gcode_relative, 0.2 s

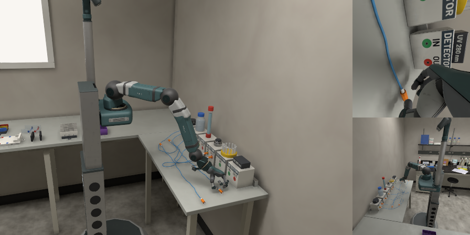R 548 -471 19, -2 -65 -76, 100 -3 0, 15, tips 17 26 106, 17 68 107, 7 44 74. Camera -189 -1581 897, 35 87 -34, 93 -36 4

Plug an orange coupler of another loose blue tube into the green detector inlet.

G91 G1 X0.7 Y-1.9 Z-14.0 A0.0 B0.0 C0.0 S15.3
